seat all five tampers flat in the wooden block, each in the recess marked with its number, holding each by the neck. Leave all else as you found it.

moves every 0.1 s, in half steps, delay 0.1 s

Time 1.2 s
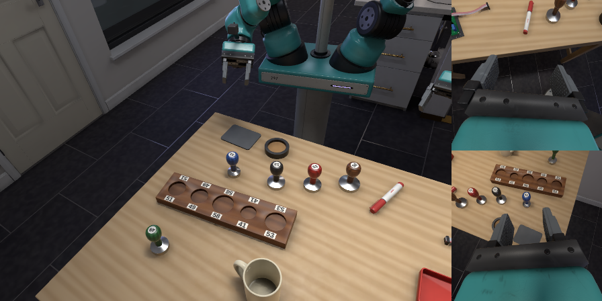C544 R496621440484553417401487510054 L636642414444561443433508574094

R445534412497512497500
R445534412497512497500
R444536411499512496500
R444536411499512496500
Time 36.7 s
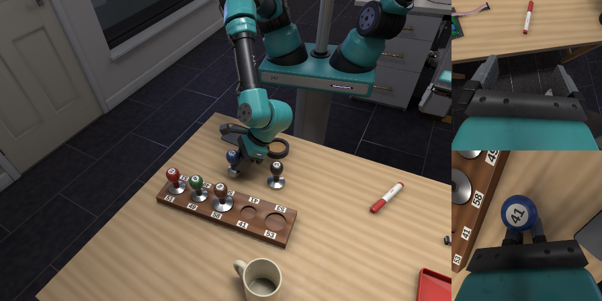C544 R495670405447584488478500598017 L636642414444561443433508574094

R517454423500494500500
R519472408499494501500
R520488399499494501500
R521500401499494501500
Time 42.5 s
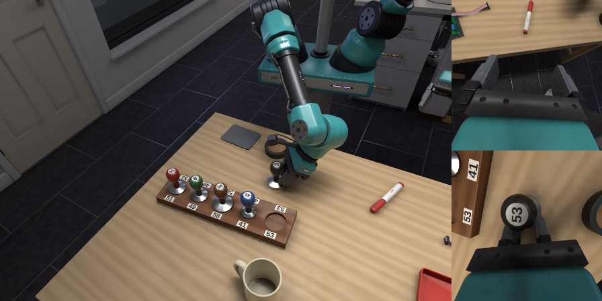C544 R526674393446584497496500600026 L636642414444561443433508574094

R500500500500500500487
hold
R500502500
hold
R500502500500500500494
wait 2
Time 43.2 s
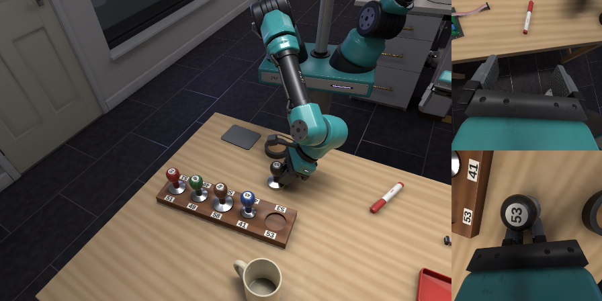C544 R526674393446584498496500600018 L636642414444561443433508574094

R499484496500496500500
R498468486500492500500
R493456466500482500500
R490456447500472500500
R488460436500468500500
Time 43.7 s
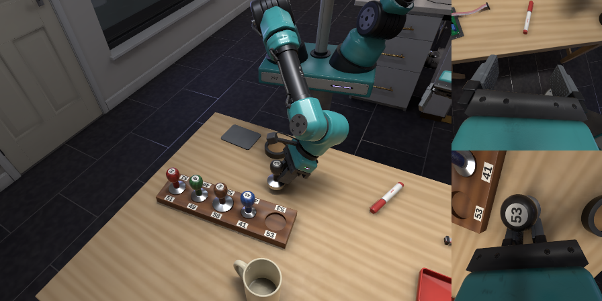C544 R525669389446584494488500599018 L636642414444561443433508574094

R488472430499466501500
R487484426499466501500
R487488426499466501500
R488500427499468501500
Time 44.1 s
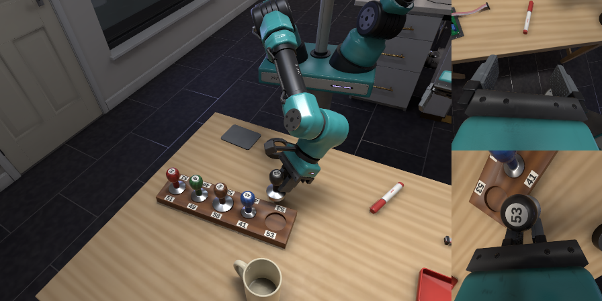C544 R522662372450584479462500592018 L636642414444561443433508574094

R489508434499472501500
R491516451500482500500
R493516471499492501500
R498510486499498501500
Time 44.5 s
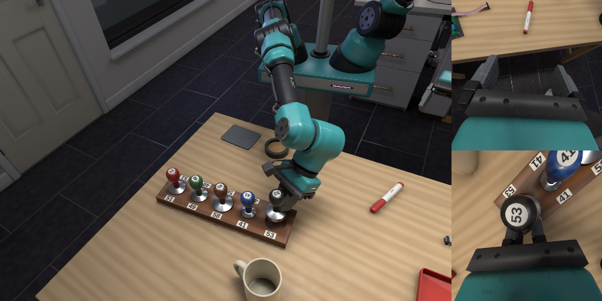C544 R521664361454584472447500585018 L636642414444561443433508574094

hold
hold
hold
R500506500
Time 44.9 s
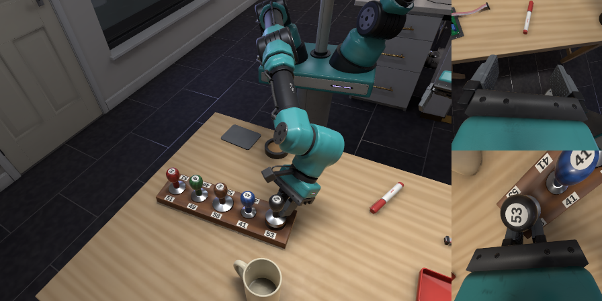C544 R520665359454584471446500584018 L636642414444561443433508574094

R499512499
R499514499
R500514500
R500516500
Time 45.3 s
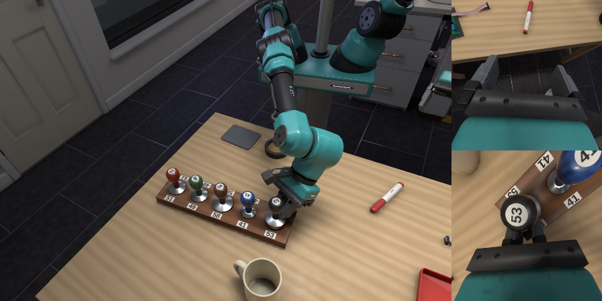C544 R520667359454584471446500584018 L636642414444561443433508574094

R500516500
R500510500
hold
hold
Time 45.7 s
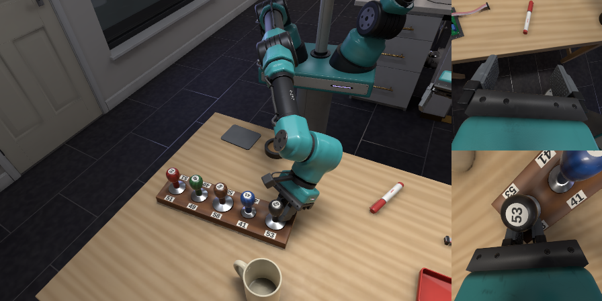C544 R520670359454584471446500584018 L636642414444561443433508574094

R500502500501500499514
hold
R500502500500500500500
hold
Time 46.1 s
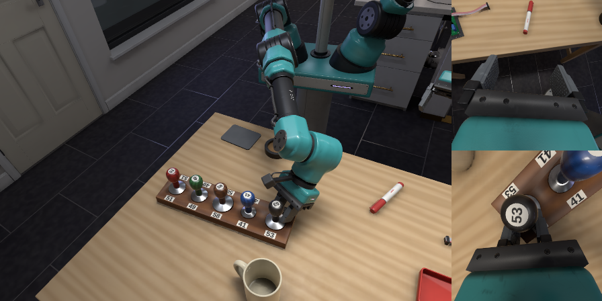C544 R520670359454584471446500584031 L636642414444561443433508574094

R500502500
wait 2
R512480508500500500523
R529454517
R544428525
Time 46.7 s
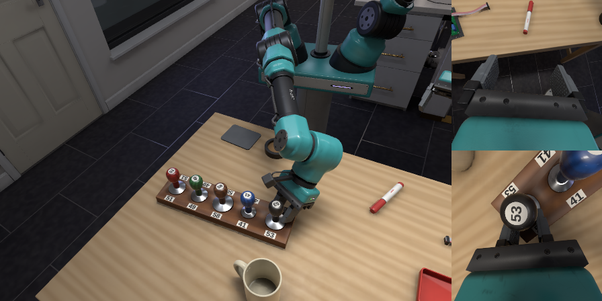C544 R522667360454584471446500584037 L636642414444561443433508574094

R551420530
R551416532
R548424529
R537440523
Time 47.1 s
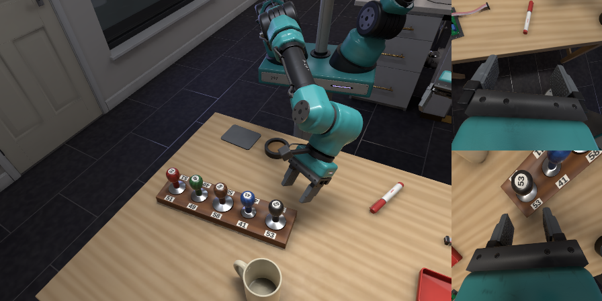C544 R531653366454584471446500584054 L636642414444561443433508574094

R526458517
R512480508
hold
hold
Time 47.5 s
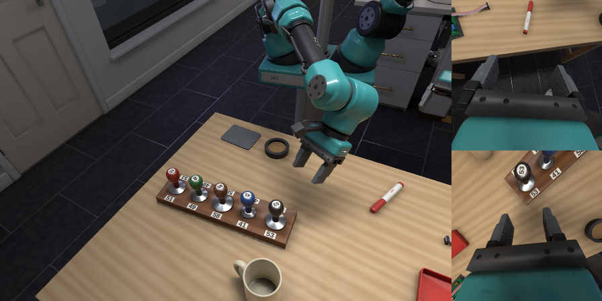C544 R537643370454584471446500584054 L636642414444561443433508574094

hold
R500500500
hold
hold
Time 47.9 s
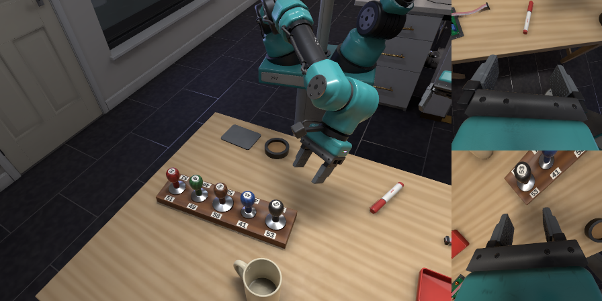C544 R537643369454584471446500584054 L636642414444561443433508574094

hold
hold
hold
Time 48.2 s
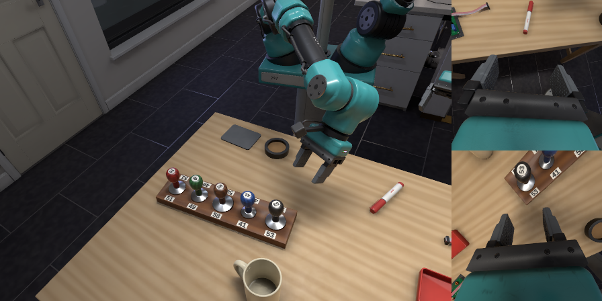C544 R537643369454584471446500584054 L636642414444561443433508574094

hold
hold
hold
hold
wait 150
done
